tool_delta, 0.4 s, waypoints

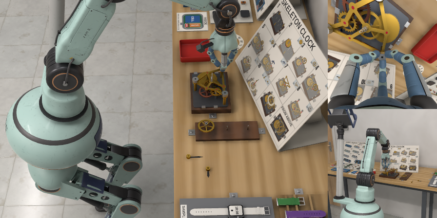R 148 1232 1287, 0 100 0, 0 0 100, 13, tips 0 -15 146, 12 8 146, -12 8 147. Base. Camera 1315, -3 75 66, 100 4 0

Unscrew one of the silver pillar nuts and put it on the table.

R500500499500500393487t500501500i499499499m501499499 B500500500
